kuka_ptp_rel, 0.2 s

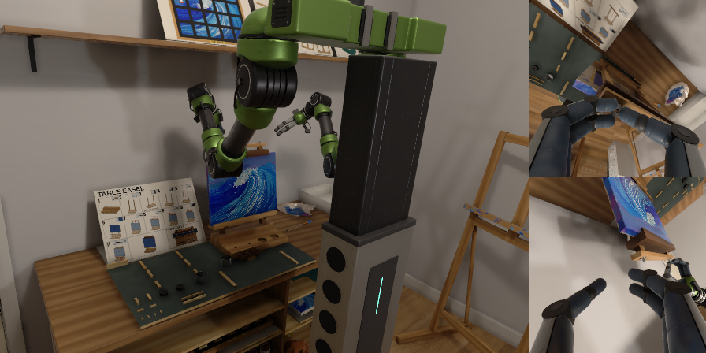R joints 25 27 108 25 -91 -123, 653 -315 486, 42 70 -58, -68 67 31, 30, tips 0 -25 146, 12 23 146, -12 23 146. L joints -11 39 91 38 -96 151, 653 16 449, -4 -17 -98, 52 -84 13, 2, tips 0 10 129, 12 -9 130, -12 -10 130. Torso joints 754. Base. Camera -619 762 773, 75 -59 -29, -61 -79 6

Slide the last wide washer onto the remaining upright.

R: GRIP(30.4)
L: PTP_REL {A1 -0.03, A2 -0.32, A3 0.09, A4 -0.03, A5 0.20, A6 -0.13}
L: GRIP(0.0)
